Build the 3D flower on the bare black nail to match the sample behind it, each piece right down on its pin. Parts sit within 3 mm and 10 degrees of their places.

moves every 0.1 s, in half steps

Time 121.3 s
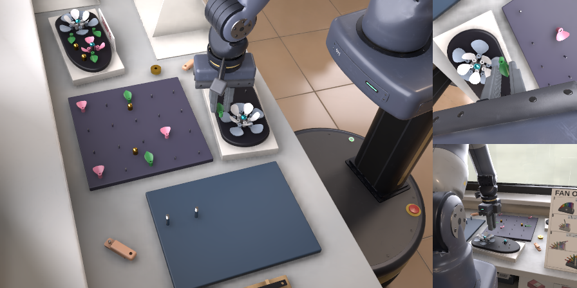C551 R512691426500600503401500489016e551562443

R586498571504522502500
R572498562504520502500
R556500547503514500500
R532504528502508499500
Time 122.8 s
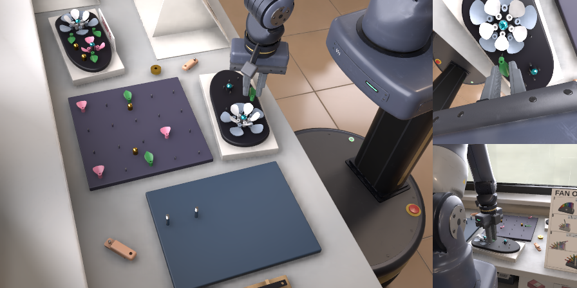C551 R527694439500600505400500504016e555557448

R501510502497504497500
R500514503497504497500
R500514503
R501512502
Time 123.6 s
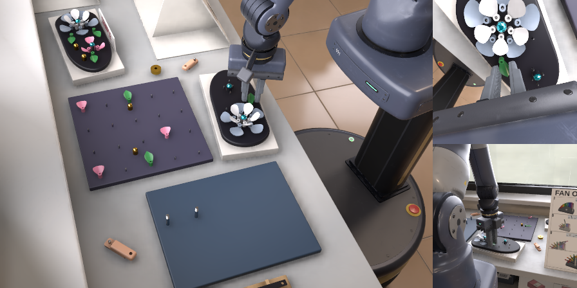C551 R527698439501600504400501506016e551560448

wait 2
R501502502
R501504502503500500500
R501504502504500499500
R501504502504500499500
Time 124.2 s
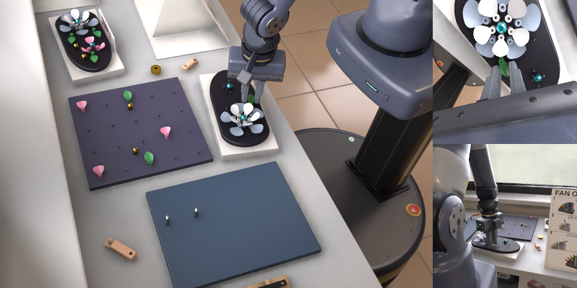C551 R527699439502600506400501506016e551561447

hold
R501500502501500502510
R501498502500500500506
hold
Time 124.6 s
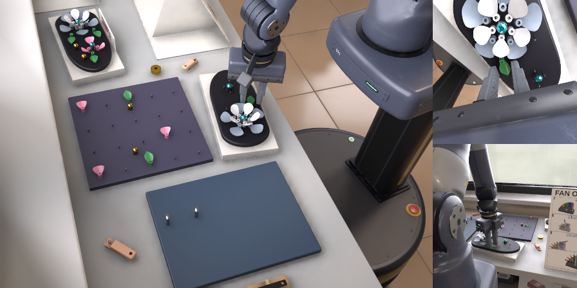C551 R527699439502600507400501506022e550561446

hold
hold
R500494500
R500488500
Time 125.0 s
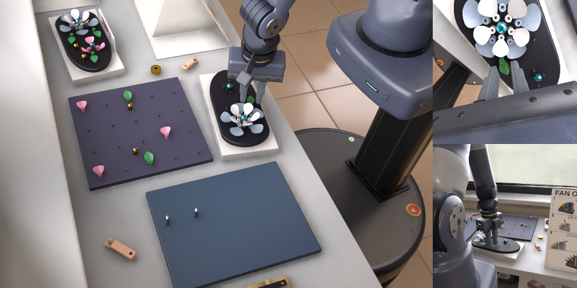C551 R527698439502600507400502506022e551561446

R501474502
R501466502
R495472497500498500500
R487482491500496500503
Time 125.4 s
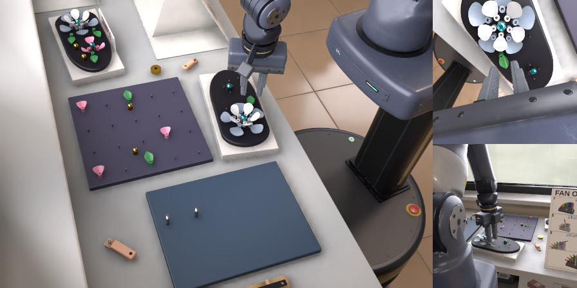C551 R526692438502600507400501505022e555557448

R468492478498492501500
R447498464497488500500
R428500451497484500500
R415500441497480500500
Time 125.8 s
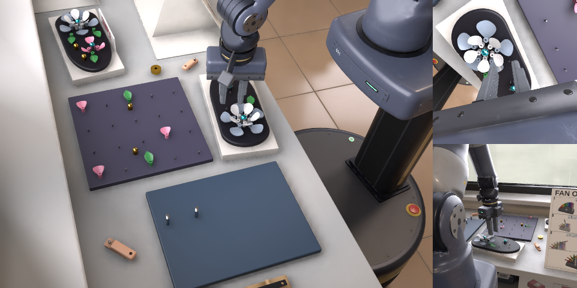C551 R514692429501600505400501495025e552560446

R408500437496478501500
R406502434496476501500
R406502434496476501500
R410500435496478501500
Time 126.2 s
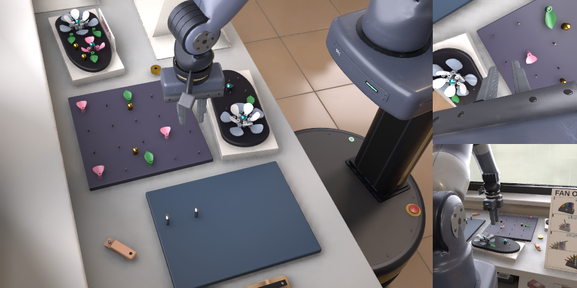C551 R493692414501600503403501477025e544570440

R414498440496480501500
R419500443496480501500
R434502454496484501500
R454502468497488503500
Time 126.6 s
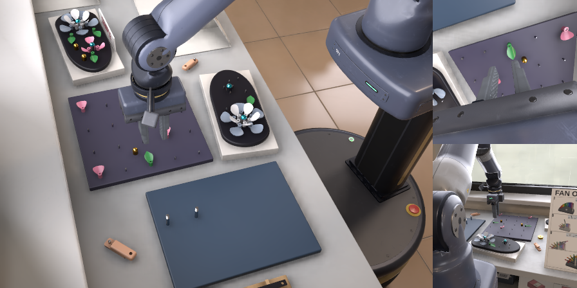C551 R477692403500600500406500465025e536582435

R476510484
R492518494
R499520498
R501514502
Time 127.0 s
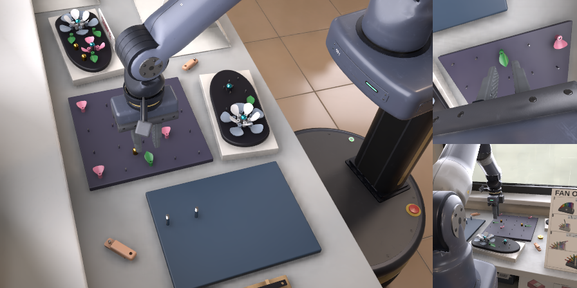C551 R475696401500600500407500463025e534586433

R501506502
hold
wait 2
R501502502
R501506502500502500500
